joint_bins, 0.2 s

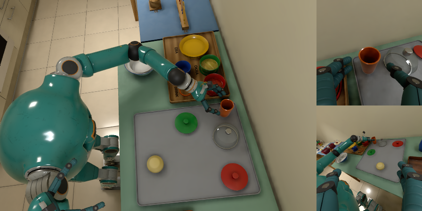R joints 41 81 84 143 -46 97 -31, 244 -250 1125, 65 58 -50, 49 -82 -30, 126, tips 0 -75 146, 12 74 147, -12 74 147. L joints 88 50 -45 94 -139 59 -49, 729 88 893, 77 -30 -56, -36 -93 1, 80, tips 0 49 146, 12 -48 147, -12 -48 147. Torso joints 353. Base. Camera 516 -348 1761, -6 46 -88, 99 -6 -10

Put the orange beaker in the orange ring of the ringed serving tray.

128 128 128 128 128 128 128 255 128 128 128 128 128 128 128 128 128 129 120 125 113 126 119 123 163 128 128 128 128 128 128 128 128 128 128 128 128 128
